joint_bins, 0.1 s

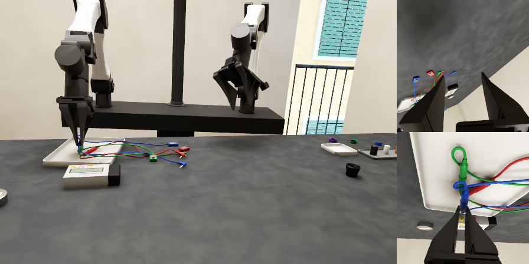R joints 7 30 95 22 87 -2, 536 -238 865, 52 11 -85, -17 98 3, 10. L joints 21 -12 131 18 91 -33, 398 203 955, 66 -22 -72, 65 65 40, 60. Camera 1258 19 1109, -96 6 -28, 5 100 5

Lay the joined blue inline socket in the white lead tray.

125 129 131 122 127 126 0 128 128 128 128 128 128 203
